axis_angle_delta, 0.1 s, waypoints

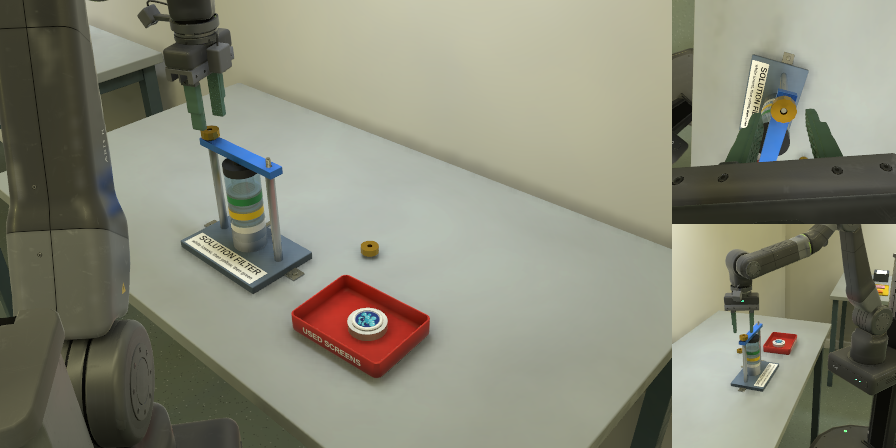R 576 -122 223, 0 0 -100, 84 -54 0, 44. Camera -444 -193 668, 83 -10 -55, -14 -99 -4

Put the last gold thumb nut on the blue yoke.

position: -4.4 -9.5 -2.1; rotation: 0.00 0.00 1.00 51.3
